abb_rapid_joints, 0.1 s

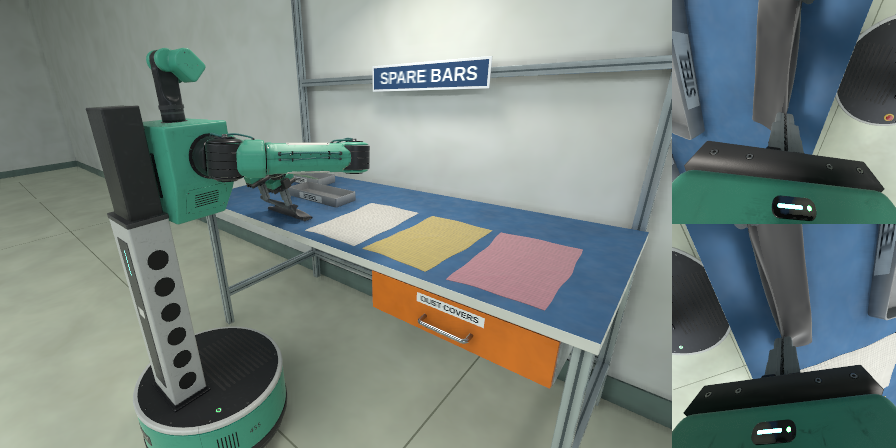R joints 84 31 -95 133 65 -91 14, 424 -73 884, 28 0 -96, 96 -3 28, 2. L joints 85 30 -95 133 66 -92 13, 419 69 887, 27 1 -96, -96 2 -27, 2. Torso joints 582. Base. Camera -477 -1220 1332, 67 65 -36, 68 -73 -5
T_ROB_R: MoveAbsJ [84.2,30.8,-95.1,132.8,64.8,-91.1,14.5], vmax, fine, tool0;
T_ROB_R: g_MoveTo 1.9;
T_ROB_L: MoveAbsJ [84.8,29.7,-95.1,132.9,65.9,-91.6,12.5], vmax, fine, tool0;
T_ROB_L: g_MoveTo 1.8;
Set_torso [581.9];
Set_base [0.0,0.0,0.0];

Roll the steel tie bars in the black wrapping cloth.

T_ROB_R: MoveAbsJ [82.9,29.8,-97.8,134.9,59.4,-91.9,18.1], vmax, fine, tool0;
T_ROB_R: g_MoveTo 0.0;
T_ROB_L: MoveAbsJ [83.1,29.1,-97.8,135.4,60.2,-92.3,15.8], vmax, fine, tool0;
T_ROB_L: g_MoveTo 0.0;
Set_torso [580.2];
Set_base [-0.3,-0.2,0.0];
